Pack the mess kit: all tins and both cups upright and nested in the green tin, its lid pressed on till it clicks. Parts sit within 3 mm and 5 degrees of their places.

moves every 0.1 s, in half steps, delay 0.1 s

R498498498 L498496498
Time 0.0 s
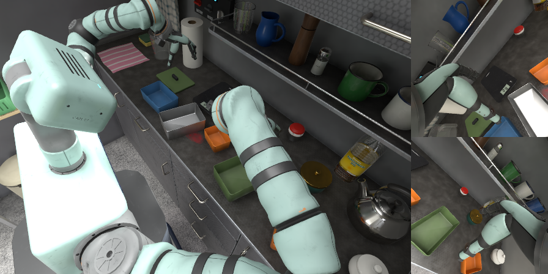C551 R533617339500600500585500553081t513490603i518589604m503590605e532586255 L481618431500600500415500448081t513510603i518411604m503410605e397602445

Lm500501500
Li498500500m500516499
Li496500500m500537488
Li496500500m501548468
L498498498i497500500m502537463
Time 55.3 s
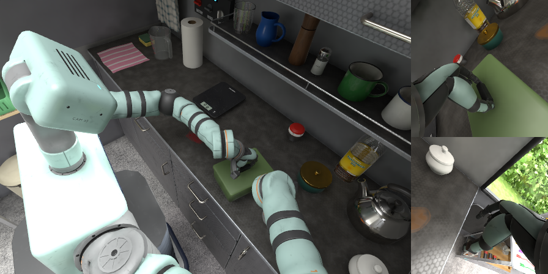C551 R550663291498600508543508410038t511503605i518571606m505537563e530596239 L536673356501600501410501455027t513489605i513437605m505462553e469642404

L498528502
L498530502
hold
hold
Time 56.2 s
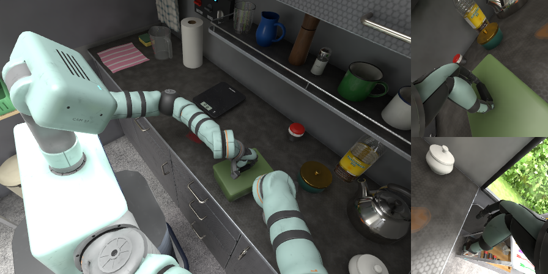C551 R550663291498600508543508410038t511503605i518571606m505537563e530596240 L537673356500600501411501455027t512489604i512438605m505462553e469642403

hold
L494492499
hold
hold
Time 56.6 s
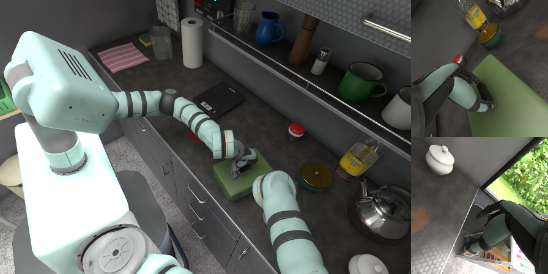C551 R550663291498600508543509410038t511503605i518571606m505537563e530596239 L536673356501600501411501455027t512489605i513437605m505462553e469642404

hold
L498496502t500494499i500505499
L498498502t500499500i500499500
Lt500501500
L496494500t500501500i500498500
L496488500t500502500i500498500
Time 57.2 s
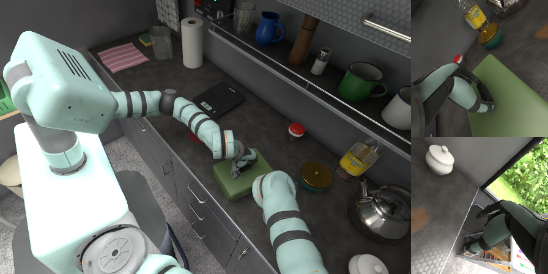C551 R550663291498600508543509410038t511503605i518571606m505537563e530596239 L536673356501600501411501455029t512490605i513436605m505462553e469642404

L498478502t500503500i500497500
L496460502t500508500i500490500m500501503
L492444499i500490500m500500505
L479432492t500504500m500500505
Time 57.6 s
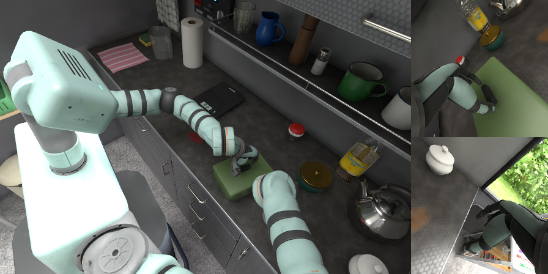C551 R550663291498600508543509410038t511503605i518571606m505537563e530596239 L536668356501600501411501455034t512494605i513432605m505462553e470640404

L463426486m500500505
L451436485t500499500m500500504
L448450482m500501504
L457468487
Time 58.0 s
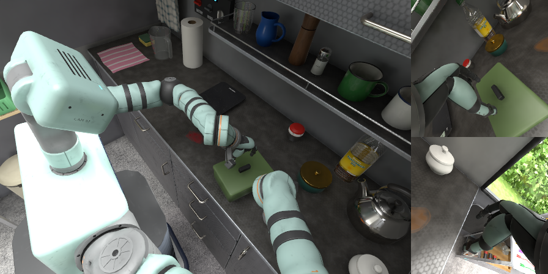C551 R550663291498600508543509410038t511503605i518571606m505537563e530596239 L530654353501600501410502455041t512498605i513424605m505463560e471629405

L471482491
L484490496
hold
hold
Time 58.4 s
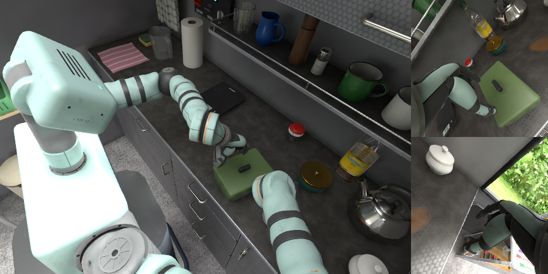C551 R550663291498600508543509410038t511503605i518571606m505537563e530596239 L523649351501600501411502455040t512497605i513424605m505464562e471622407

hold
hold
hold
hold
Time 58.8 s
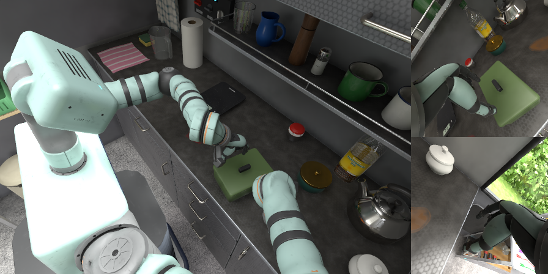C551 R550663291498600508543509410038t511503605i518571606m505537563e530596239 L523649351501600501411501455040t512497605i513424605m505464562e471622407

hold
hold
hold
hold
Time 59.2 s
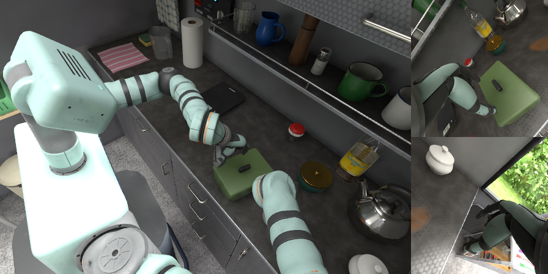C551 R550663291498600508543509410038t511503605i518571606m505537563e530596239 L523649351501600501411501455040t512497605i513424605m505464562e471622407

done
